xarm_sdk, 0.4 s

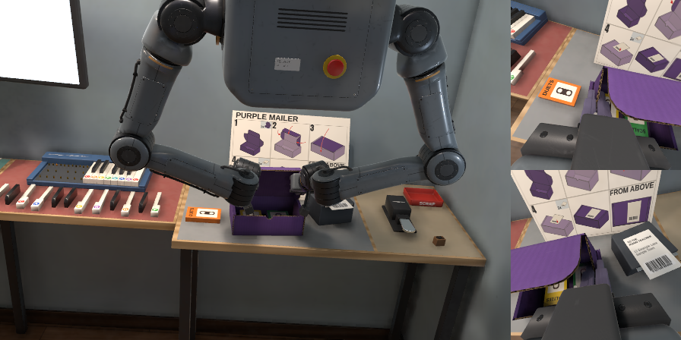R 316 -111 131, 79 0 -61, -1 -100 -2, 6. L 317 83 133, 79 1 -61, 3 -100 1, 6. Base. Camera -1094 212 835, 90 -11 -41, -9 -99 8
right.set_servo_cartesian([316.1, -110.5, 130.9, -178.6, -52.3, -1.6])
right.set_gripper_position(55)
left.set_servo_cartesian([316.6, 83.1, 132.9, 178.7, -52.7, 2.5])
left.set_gripper_position(55)
base.move(0.0, 0.0, 0.0)

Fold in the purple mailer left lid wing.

right.set_servo_cartesian([306.3, -106.4, 116.5, -174.4, -63.6, -8.4])
right.set_gripper_position(3)
left.set_servo_cartesian([305.6, 79.9, 116.9, 174.2, -63.9, 9.6])
left.set_gripper_position(3)
